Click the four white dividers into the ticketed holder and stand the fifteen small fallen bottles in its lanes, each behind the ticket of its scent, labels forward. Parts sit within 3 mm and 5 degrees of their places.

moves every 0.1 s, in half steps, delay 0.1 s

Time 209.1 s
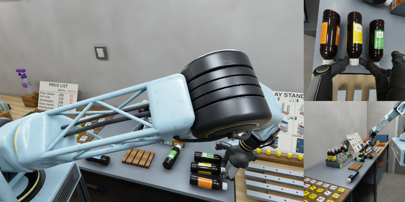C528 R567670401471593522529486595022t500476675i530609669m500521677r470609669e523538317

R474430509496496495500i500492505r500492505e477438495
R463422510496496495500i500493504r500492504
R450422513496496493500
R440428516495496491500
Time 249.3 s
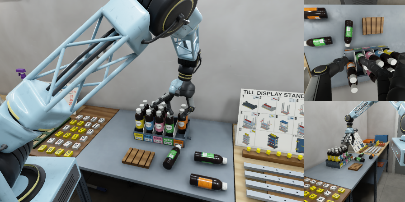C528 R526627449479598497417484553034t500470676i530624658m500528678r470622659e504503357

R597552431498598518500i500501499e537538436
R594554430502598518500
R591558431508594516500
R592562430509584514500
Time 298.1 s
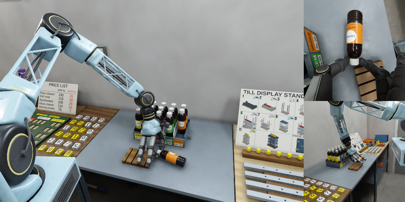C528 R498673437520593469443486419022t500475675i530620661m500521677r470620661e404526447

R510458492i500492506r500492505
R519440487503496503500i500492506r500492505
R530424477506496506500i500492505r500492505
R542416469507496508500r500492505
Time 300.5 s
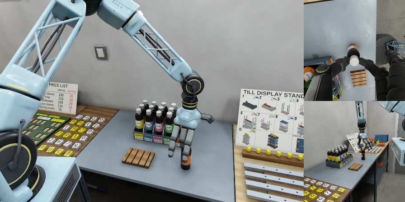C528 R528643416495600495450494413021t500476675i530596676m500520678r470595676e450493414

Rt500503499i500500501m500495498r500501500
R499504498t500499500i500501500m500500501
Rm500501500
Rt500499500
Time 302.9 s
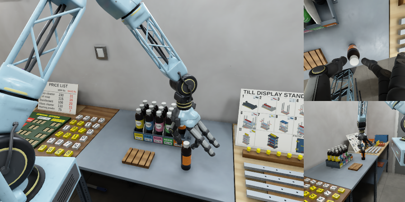C528 R528643416506600495581492441042t500466675i530622660m500531678r470625657e457482398

R499500503t500509500m500491500
R498502501t500511500m500489500
R500502500t500501500m500498500
Rt500505499i500501499m500492498r500496503
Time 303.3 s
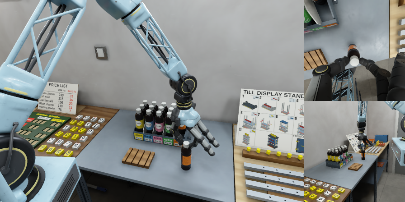C528 R528643416506600495581492441024t500475676i530621660m500522678r470625657e457482398

Rt500508497i500498502m500485494r500493506
Rt500513495i500494505m500480492r500493506
Ri500493506r500492506
Rt500514496i500492506m500481493r500492506
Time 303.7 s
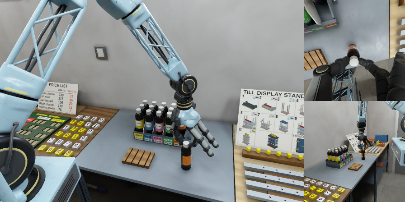C528 R529643416506600495581492441021t500476675i530617664m500520677r470618662e457482398

R500498500500498500500t500513496i500493505r500492506
R498494501500492500500i500495504r500492505
R499486503500480500500i500496503r500492505
R498474507500460500500i500498501r500492505
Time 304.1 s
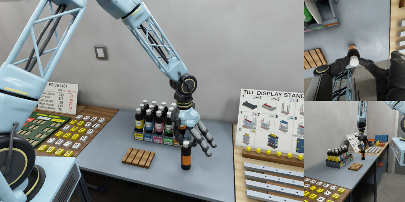C528 R528643416506600495583492445021t500476675i530610669m500520677r470608669e457482398

R499464511500442500500r500492505
R498460513501426502500r500492504
R497460516501414502500i500497502r500495502
R498466520501408502500i500495503r500497501
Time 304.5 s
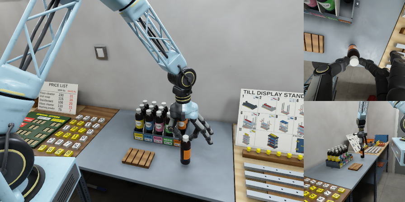C528 R528635419507600499599492489021t500476675i530608670m500520677r470599675e457477390

R498470524501406502500r500497501
R498472526501406502500i500498501
R498474526501404502500e528490446
R496476527501404502500i500499500
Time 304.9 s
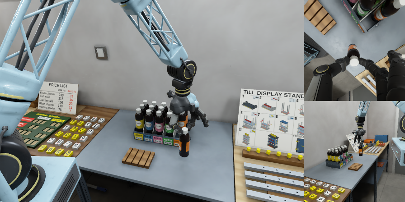C528 R528629424506600503582493557021t500476675i530603673m500520677r470596676e460473379

R499478528501406502500
R498478530503406501500i500498501
R498480530501404502500i500496502
R498482532500404500500
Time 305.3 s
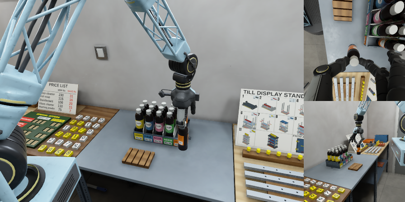C528 R527624431502600506524493597021t500476675i530601674m500520677r470595676e467473370

R498484532501404502500
R499484534501404502500
R499484534503406501500i500498501
R497486535502406499500
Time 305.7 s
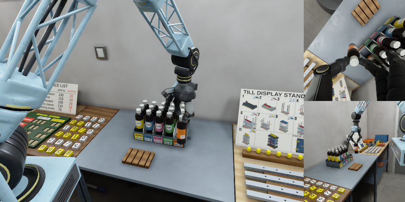C528 R527621438497600506454494589021t500476675i530598675m500520677r470595676e474476365

R497486535500404500500
R497488535500404500500
R500490536500406500500
R500492538500408500500e543536496
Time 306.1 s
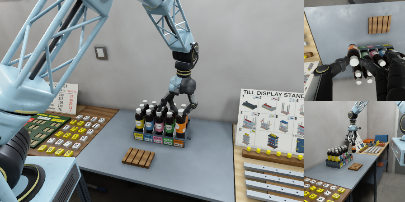C528 R526618445494600503407494537021t500476675i530597676m500520677r470595676e481481363

R502492542501410502500e542538500
R504494541503422501500e532534508
R502496537502436499500e525528512
R499498528500456500500
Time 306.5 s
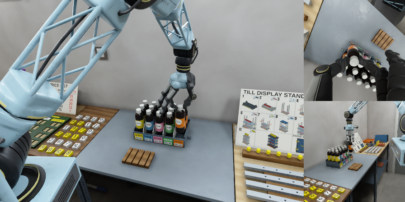C528 R527617454493600499403493475021t500476675i530597676m500520677r470595676e489488363

R500498517500474500500
R501500508
hold
hold
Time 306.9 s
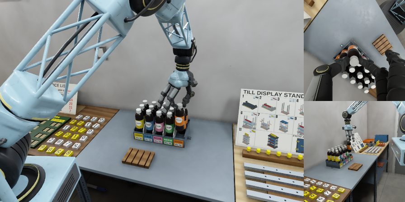C528 R527617457494600498409493459021t500476675i530597676m500520677r470595676e492492365

hold
hold
R499508504500498500500
R501520508
R503530514
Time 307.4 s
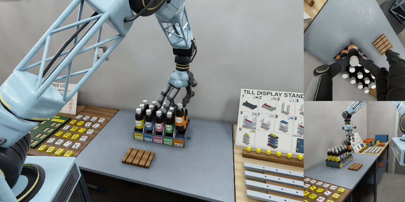C528 R527618457494600498409494459021t500476675i530597676m500520677r470595676e492492366

R503536516
R504538511
R503540508
R501540504
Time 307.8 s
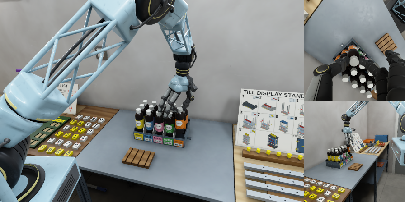C528 R527625460494600498409493458021t500476675i530597676m500520677r470595676e495497369

R501536502
R500522500
hold
hold
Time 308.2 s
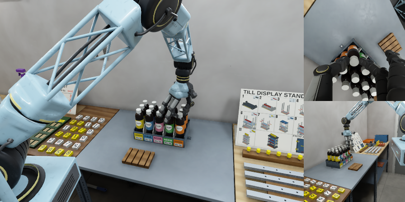C528 R528633461494600498409493458021t500476675i530597676m500520677r470595676e497501372

hold
hold
R500500500500498500500
R500500500498498501500
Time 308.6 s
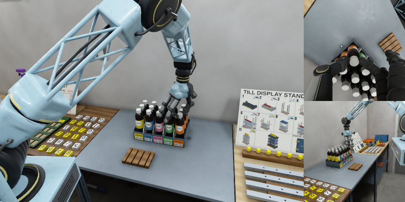C528 R528633461494600498409493458021t500476675i530597676m500520677r470595676e497501372

R500504500
R500508500
hold
hold
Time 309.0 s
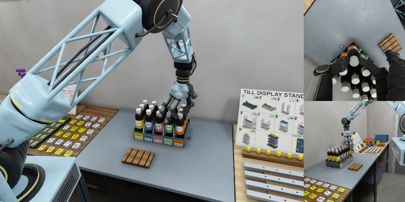C528 R528634461494600497410493458021t500476675i530597676m500520677r470595676e498502372

R498506501t500506498m500490497
R497508499t500499500m500499500
Rm500501500
R500504500t500499500
R498494501t500499500m500501500
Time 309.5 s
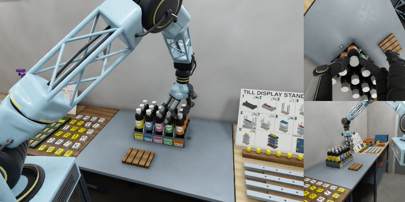C528 R528634461494600497410493458023t500475675i530597676m500522677r470595676e498502372

R499478498500502500500
R503456490500510500500t500495500i500502499m500505500r500502499
R510438480500524500500t500497500i500509495m500503500r500510495
R522422454500546500500t500494500i500512493m500505500r500513493
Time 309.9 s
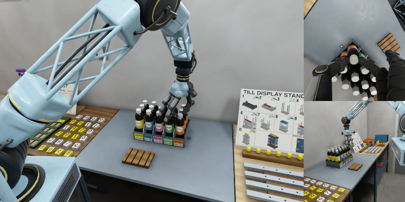C528 R528630460493600497408493461027t500473675i530597676m500524677r470595676e496499371

R534412431500566500500t500493500i500516490m500507500r500516491
R542414412500576500500t500490500i500516489m500510500r500515490
R545424404501578502500t500488501i500514489m500512501r500513490
R548436399499576503500t500487501i500510492m500513501r500511491e462450439
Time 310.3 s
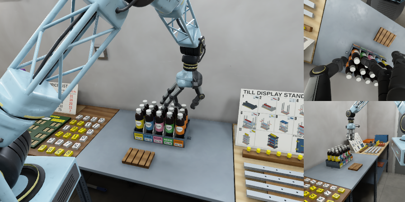C528 R535612447493600501400493504042t500466675i530613666m500531678r470612666e488485360

R549442401498572501500t500487500i500506495m500513500e464458445
R539454417498554501500t500487500i500504497m500512500r500504497e471468457
R527470438498532501500t500487500m500512500r500502498e480480471
R516486467m500509500r500502499e491492486
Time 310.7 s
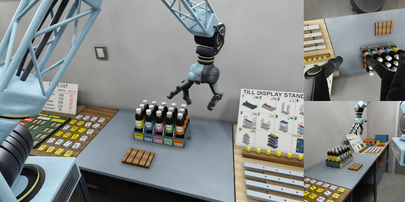C528 R544600426494600505415492552071t500452676i530624658m500546678r470623658e480476348

R506496492500502500500e499498496
R500500500500500500500e501500502
hold
hold
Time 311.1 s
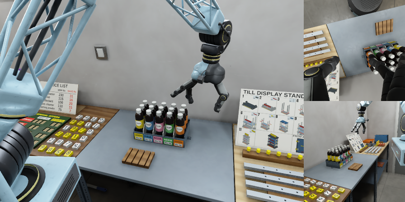C528 R546598422494600505418492557088t500443676i530625657m500555678r470625656e479474346

hold
hold
R500500500
hold
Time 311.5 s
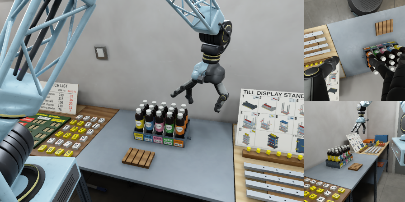C528 R546598422494600505418492557089t500443676i530625657m500555678r470625657e479474347

hold
hold
hold
hold
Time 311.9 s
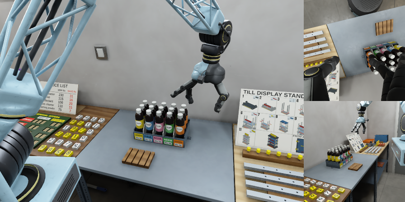C528 R546598422494600505418492557089t500443676i530625657m500555678r470625657e479475347

done
